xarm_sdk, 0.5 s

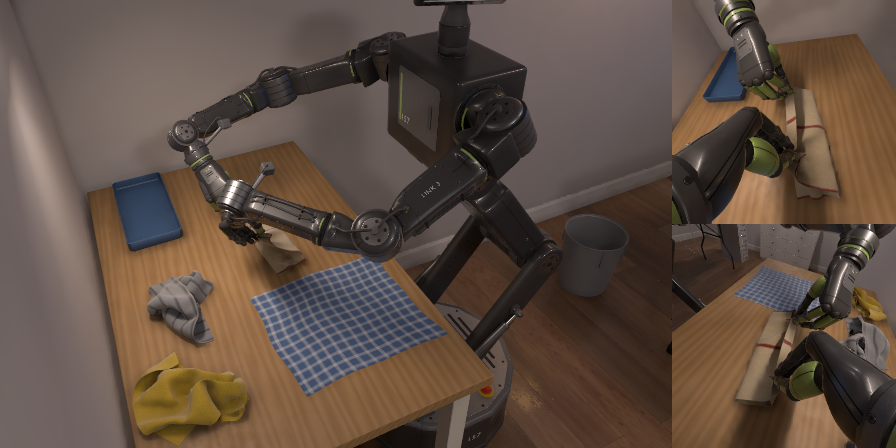R 477 -218 864, -42 -4 -91, 1 100 -5, 0, tips 13 36 124, 20 46 124, 4 47 126, -13 47 121, -27 49 109. L 476 -86 866, -43 -5 -90, -36 92 13, 0, tips 16 -36 123, 21 -49 125, 4 -45 125, -12 -47 122, -28 -49 110. Base. Camera 716 948 1672, -31 -73 -60, -91 42 -4
right.set_servo_cartesian([477.3, -217.9, 863.6, -176.8, -24.5, 178.0])
right.set_gripper_position(0)
right.move_thumb(13.1, 35.8, 123.6)
right.move_index(19.8, 45.9, 124.1)
right.move_middle(3.9, 47.2, 125.8)
right.move_ring(-12.9, 47.1, 121.2)
right.move_little(-27.5, 48.8, 109.2)
left.set_servo_cartesian([476.0, -85.6, 866.1, 172.0, -24.6, -155.3])
left.set_gripper_position(0)
left.move_thumb(15.7, -36.3, 123.1)
left.move_index(21.4, -48.8, 125.2)
left.move_middle(3.6, -45.0, 124.7)
left.move_ring(-11.9, -47.4, 121.9)
left.move_little(-27.9, -49.2, 109.6)
base.move(0.0, 0.0, 0.0)

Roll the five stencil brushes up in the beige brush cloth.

right.set_servo_cartesian([506.7, -216.3, 828.3, -176.3, -26.7, 177.7])
right.move_thumb(16.7, 52.5, 117.6)
right.move_index(19.4, 37.2, 120.5)
right.move_middle(4.9, 40.5, 122.1)
right.move_ring(-12.8, 47.8, 121.1)
right.move_little(-27.1, 49.0, 109.1)
left.set_servo_cartesian([507.6, -85.1, 825.6, 171.4, -27.0, -155.1])
left.move_thumb(16.5, -48.1, 119.1)
left.move_index(19.8, -38.0, 120.5)
left.move_middle(4.5, -42.0, 123.0)
left.move_ring(-11.9, -47.5, 121.9)
left.move_little(-27.9, -49.1, 109.6)
